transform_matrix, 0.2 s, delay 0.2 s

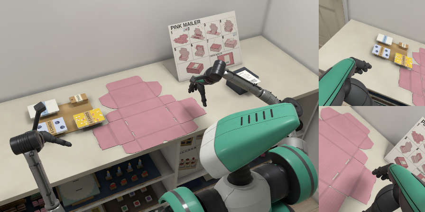R 639 -168 928, -7 0 -100, 100 1 -7, 96, tips 15 -12 123, 21 106 124, 4 106 125, -13 107 122, -28 104 102. L 511 473 1061, 20 -66 -73, -80 -54 26, 96, tips 15 12 123, 21 -106 124, 4 -106 125, -13 -107 122, -28 -104 102. Base. Camera -313 510 1890, 67 -34 -66, -44 -90 2
right matrix: -0.013 0.997 -0.071 0.639 1.000 0.013 0.001 -0.168 0.002 -0.071 -0.997 0.928; gripper: 0.096; thumb: 0.015 -0.012 0.123; index: 0.021 0.106 0.124; middle: 0.004 0.106 0.125; ring: -0.013 0.107 0.122; little: -0.028 0.104 0.102
left matrix: 0.564 -0.801 0.201 0.511 -0.531 -0.537 -0.655 0.473 0.633 0.263 -0.728 1.061; gripper: 0.096; thumb: 0.015 0.012 0.123; index: 0.021 -0.106 0.124; middle: 0.004 -0.106 0.125; ring: -0.013 -0.107 0.122; little: -0.028 -0.104 0.102
base: 0.000 0.000 0.000

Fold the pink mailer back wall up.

right matrix: -0.013 0.997 -0.071 0.639 1.000 0.014 0.002 -0.169 0.003 -0.071 -0.998 0.929
left matrix: 0.318 -0.947 0.041 0.545 -0.831 -0.299 -0.469 0.378 0.456 0.115 -0.883 1.049
